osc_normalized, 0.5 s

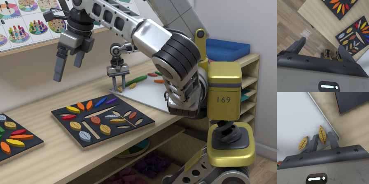R 464 -425 26, 0 0 -100, 84 54 0, 36. L 365 319 386, 40 -2 -91, -5 -100 0, 110. Base. Camera -46 1120 668, 24 -89 -38, -97 -23 -7

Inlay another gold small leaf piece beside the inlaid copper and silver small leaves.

[-0.002, 0.000, -0.014, 0.000, 0.000, 0.000, 0.78, 0.000, 0.000, 0.000, 0.000, 0.000, 0.000, -1.00, 0.000, 0.000, 0.000]
